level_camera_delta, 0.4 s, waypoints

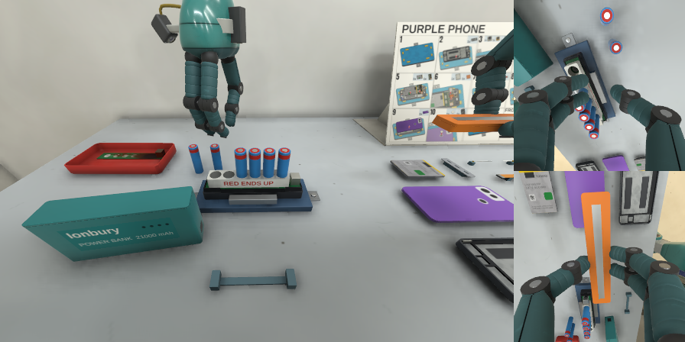R 263 65 176, -1 100 -1, 2 -1 -100, 18, tips 0 -18 145, 12 18 146, -12 18 146. L -54 107 265, 0 100 -2, 37 2 93, 25, tips 0 22 146, 12 -21 147, -12 -20 147. Base. Head 0 38. Camera 236, 0 62 79, 100 0 0

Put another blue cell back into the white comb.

R500500500500500500485t500531483i500477490m500477489 L473538536500500501501t500500500i500501500m500498500 B499500500
